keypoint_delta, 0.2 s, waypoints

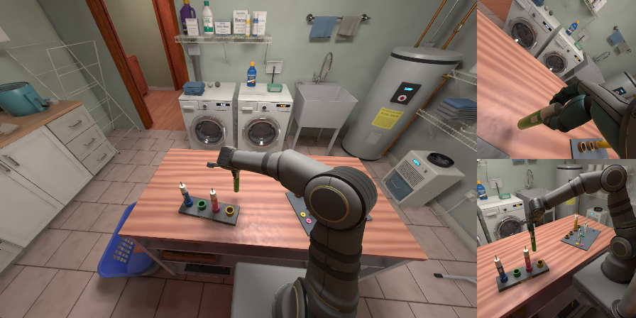R -9 527 471, 1 100 0, 30 -1 95, 21, tips 13 23 105, 20 56 105, 6 57 106. Base. Camera 724, 0 68 73, 100 0 0

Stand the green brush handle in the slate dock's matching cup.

R420490480512500513488500487t500506498i499498499m499496498
